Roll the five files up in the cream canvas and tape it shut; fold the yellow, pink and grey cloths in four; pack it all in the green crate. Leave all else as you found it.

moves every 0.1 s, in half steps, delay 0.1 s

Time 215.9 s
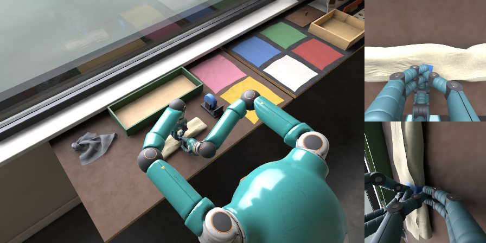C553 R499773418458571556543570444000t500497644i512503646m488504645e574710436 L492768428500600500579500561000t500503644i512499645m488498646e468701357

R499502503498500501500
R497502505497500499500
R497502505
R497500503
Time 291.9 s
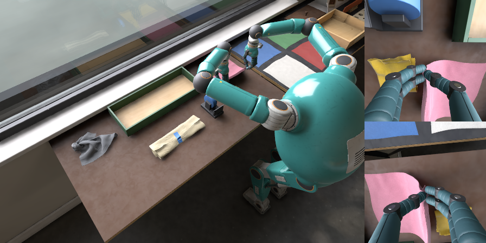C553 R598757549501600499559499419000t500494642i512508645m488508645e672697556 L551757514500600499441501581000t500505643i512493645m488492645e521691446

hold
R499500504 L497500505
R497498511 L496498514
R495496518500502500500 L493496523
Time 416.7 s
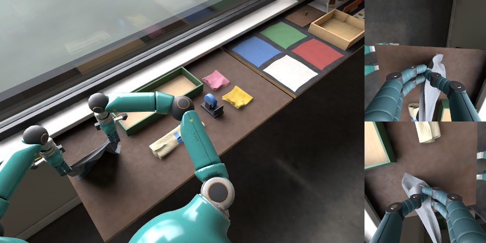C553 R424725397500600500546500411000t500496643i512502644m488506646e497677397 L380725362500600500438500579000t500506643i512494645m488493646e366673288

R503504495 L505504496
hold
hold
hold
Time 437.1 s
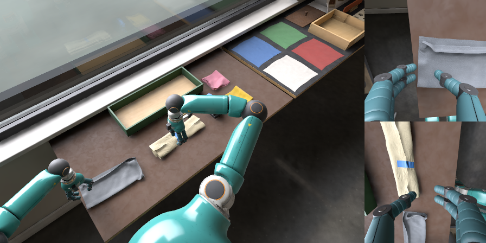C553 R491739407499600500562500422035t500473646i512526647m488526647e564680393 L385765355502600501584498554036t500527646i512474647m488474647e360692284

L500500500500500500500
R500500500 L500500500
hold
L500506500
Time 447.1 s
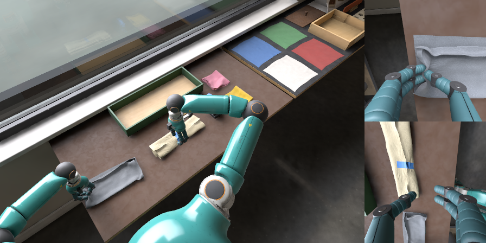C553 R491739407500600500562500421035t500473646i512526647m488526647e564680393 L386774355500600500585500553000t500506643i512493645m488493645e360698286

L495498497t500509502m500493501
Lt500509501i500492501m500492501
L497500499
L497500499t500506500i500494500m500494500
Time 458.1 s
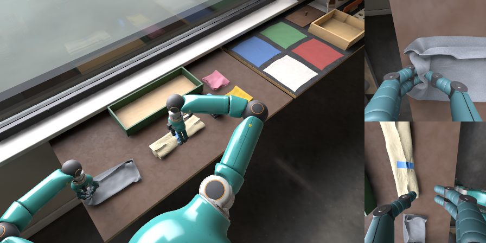C553 R491739407500600500562500421035t500473646i512526647m488526647e564680393 L389775357497600498585503552000t500507642i512492644m488490645e362698291

L503478503
L505474503501500497500
L506474504i500507498
L506474506t500492496
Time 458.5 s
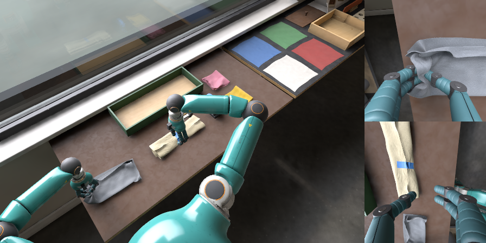C553 R491739407500600500562500421035t500473646i512526647m488526647e564680393 L390771358498600498585503553000t500506643i512492644m488490645e363696291

L509474508i500508497m500509497
L511476507501500497500t500491496
L510480505
L508484504
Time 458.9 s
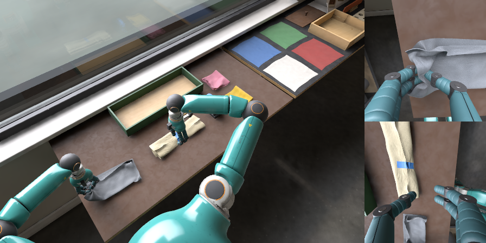C553 R491739407500600500562500421035t500473646i512526647m488526647e564680393 L392765359499600499585501553000t500506643i512492645m488491645e363693291

L506488504i500508497
L503494503
Lm500509496
hold
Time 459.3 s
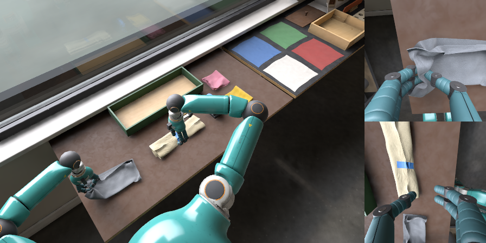C553 R491739407500600500562500421035t500473646i512526647m488526647e564680393 L393762360500600499585501553000t500506643i512492645m488491646e364692292

hold
L506496504
L511490509
L516484512
L521482514
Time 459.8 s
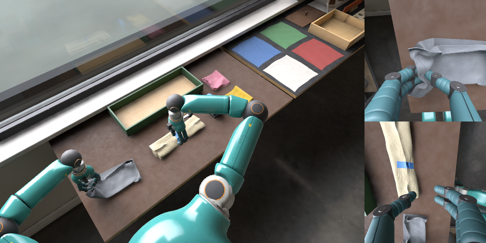C553 R491739407500600500562500421035t500473646i512526647m488526647e564680393 L395761361500600499585501553000t500506643i512492645m488491646e364692293

L526482517
L529484518
L531488519
L532490521499500503500
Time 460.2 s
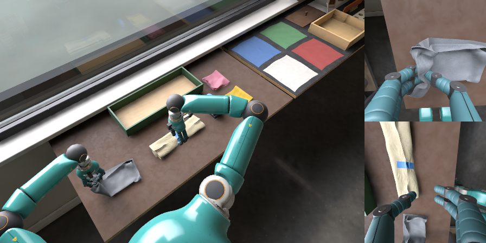C553 R491739407500600500562500421035t500473646i512526647m488526647e564680393 L401757365500600499585501553000t500506643i512492645m488491646e367690297

L532492521497500505500
L533494523
L533500523497500503500
L532502521497500505500
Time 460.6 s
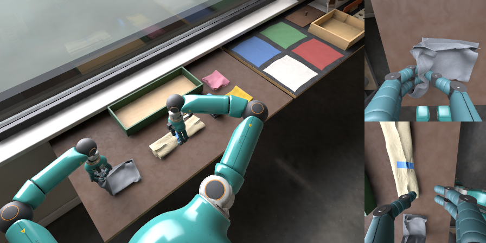C553 R491739407500600500562500421035t500473646i512526647m488526647e564680393 L408756369497600498585504553000t500506643i512492645m488491646e372690304

L532508521498500507500
L532514521496500508500e537498537
L531518519496500506500
L531518519496500506500
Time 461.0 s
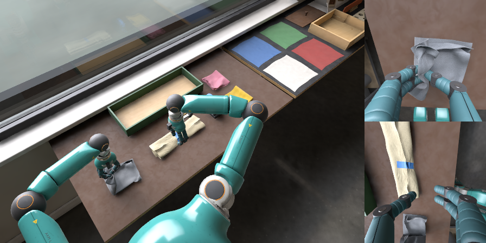C553 R491739407500600500562500421035t500473646i512526647m488526647e564680393 L415758374492600495585510553000t500506643i512492645m488491646e380690312

L529520518496500506500
L527520519497500505500
L524522517497500505500
L523522514497500505500
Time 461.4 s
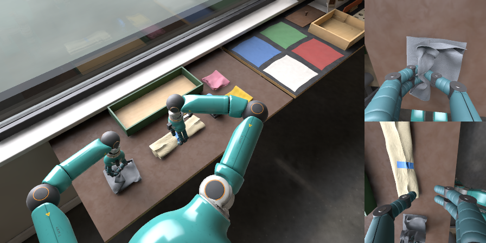C553 R491739407500600500562500421035t500473646i512526647m488526647e564680393 L422762378488599492584515552000t500506643i512492645m488491646e388692319

L518518511497500505500
L513514508
hold
hold
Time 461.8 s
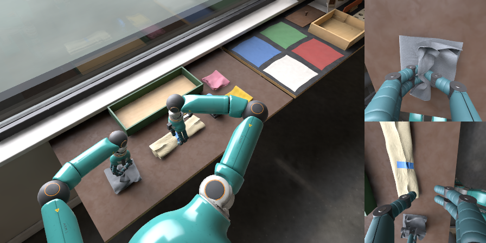C553 R491739407500600500562500421035t500473646i512526647m488526647e564680393 L425766380485598490584518552000t500506643i512492645m488491646e394694323

L500500500
hold
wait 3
L503502503499500503500
L506506506497500505500
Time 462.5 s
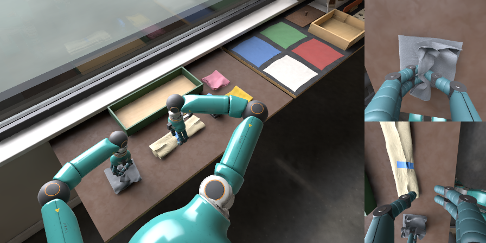C553 R491739407500600500562500421035t500473646i512526647m488526647e564680393 L425766380485598490584518552000t500506643i512492645m488491646e394695323

L511510507496500506500
L513514508496500508500
L516514510496500508500
L516514510496500508500
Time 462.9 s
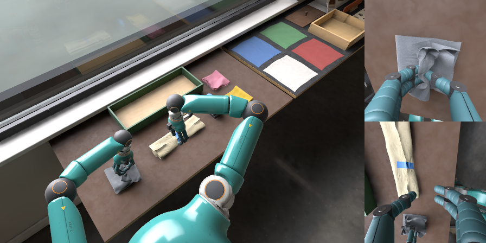C553 R491739407500600500562500421035t500473646i512526647m488526647e564680393 L427768381481597488583523552000t500506643i512492645m488491646e399696326

L513512508496500506500
L508508506497500505500
L505504503499500503500
hold
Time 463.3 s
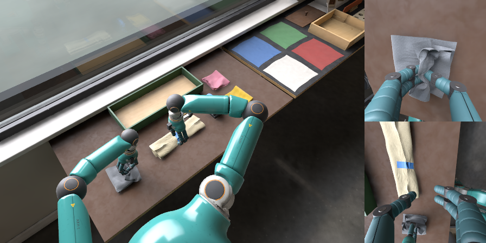C553 R491739407500600500562500421035t500473646i512526647m488526647e564680393 L430770383476596485581528551000t500506643i512492645m488491646e406698329

L500500500
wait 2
L503500501t500494498i500506498m500507498
L505500503501500497500t500502501i500499500m500501500
L508500504t500507502i500495501m500497501
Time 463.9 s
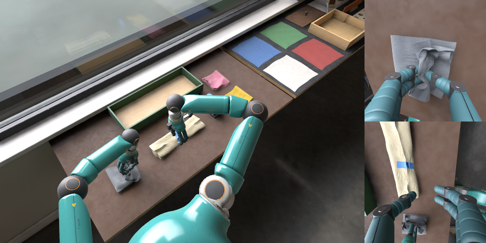C553 R491739407500600500562500421035t500473646i512526647m488526647e564680393 L430770383476596485581528551000t500506643i512492645m488491646e406698329

L506500504t500509502i500493501m500495500
L508500504501500497500t500510502i500492501m500493501
L506500504t500506501i500495501
L506502504t500505500i500495500m500495500
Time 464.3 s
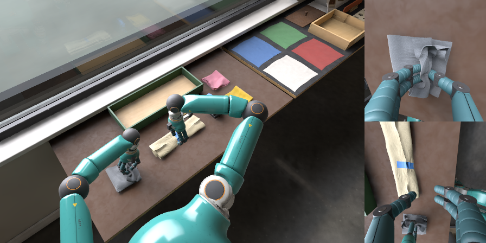C553 R491739407500600500562500421035t500473646i512526647m488526647e564680393 L432770384478596486582526551012t500515645i512486646m488486646e407698329

L508500504501500497500m500496500
L508500504t500504500i500496500m500496500
L506500504501500497500t500504500i500496500m500496500
L506500504t500505500i500495500m500495500
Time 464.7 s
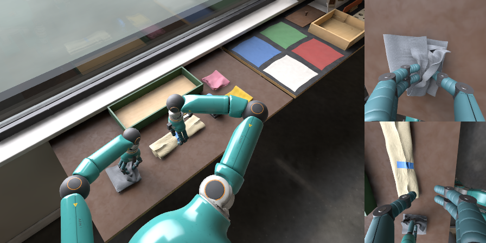C553 R491739407500600500562500421035t500473646i512526647m488526647e564680393 L433771385479597486582525551022t500520645i512481647m488481647e408699329

L506500504502500499500
L506500504502500499500t500505500i500495500m500495500
L508500504501500497500
L508500504501500497500t500505500i500495500m500495500
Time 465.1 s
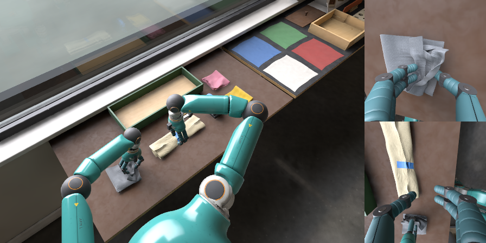C553 R491739407500600500562500421035t500473646i512526647m488526647e564680393 L435771386480597487582523551032t500525646i512476647m488476647e409699330

L506500504501500497500
L503500503
hold
hold
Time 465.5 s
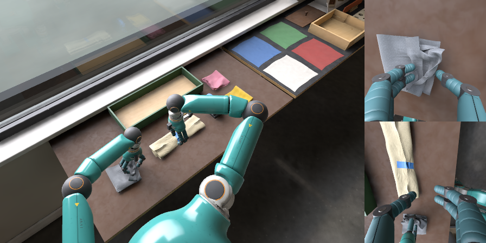C553 R491739407500600500562500421035t500473646i512526647m488526647e564680393 L436771387482598488583522552042t500530646i512471647m488471647e409699330

Li500499500
L500498500501500497500t500501500i500498500m500498500
L499494498504500494500t500504500i500496500m500496500
L497490499506500492500
L496490499507500489500t500503500i500497500m500497500
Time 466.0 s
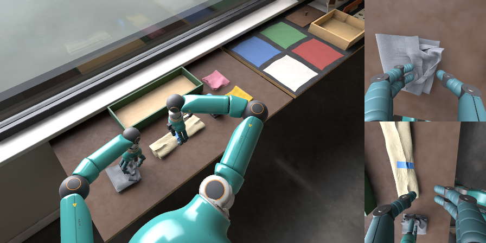C553 R491739407500600500562500421035t500473646i512526647m488526647e564680393 L436770386485598490583518552046t500532646i512469647m488469647e407699329

L495492497508500487500t500504500i500496500m500496500
L494494496510500484500t500504500i500496500m500496500
L494496496510500484500t500506500i500494500m500494500
L492498494508498487500t500503500i500496500m500496500
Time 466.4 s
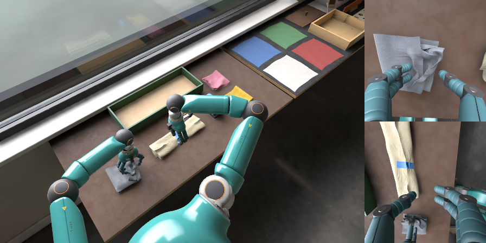C553 R491739407500600500562500421035t500473646i512526647m488526647e564680393 L435768386495600497585506553055t500537646i512465647m488465647e399698326

L489502493507498489500t500506500i500494500m500494500
L489506493507500489500t500504500i500496500m500496500
L492510494505500490500t500505500i500495500m500495500
L497514497504500492500t500502500i500498500m500498500
